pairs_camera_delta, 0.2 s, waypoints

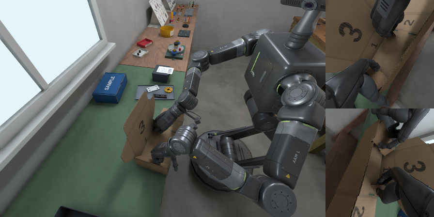R -14 105 784, -37 37 85, -63 57 -52, 0, tips 14 41 121, 23 53 124, 5 52 122, -10 43 56, -22 41 51. L 13 231 642, 10 85 52, 79 25 -55, 91, tips 9 10 123, 22 -98 125, 7 -95 127, -10 -40 66, -21 -39 60. Base. Camera 1489, 0 -67 -74

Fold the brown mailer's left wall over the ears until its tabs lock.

R: position x=+1 y=+0 z=+1 rotation rx=+0.2 ry=-0.2 rz=+0.0 thumb thumb_x=+5 thumb_y=+32 thumb_z=-18 index index_x=-3 index_y=-19 index_z=-10 middle middle_x=+0 middle_y=-14 middle_z=-9 ring ring_x=+0 ring_y=+0 ring_z=+0 little little_x=+0 little_y=+0 little_z=+0 | L: position x=-4 y=+3 z=-8 rotation rx=-2.9 ry=+7.0 rz=+4.0 grip=+4 thumb thumb_x=+0 thumb_y=+0 thumb_z=+0 index index_x=+0 index_y=-1 index_z=+0 middle middle_x=-9 middle_y=-10 middle_z=-6 ring ring_x=+0 ring_y=-1 ring_z=-1 little little_x=+0 little_y=+0 little_z=+0 | base forward=+0 left=+0 turn_left=+0.0
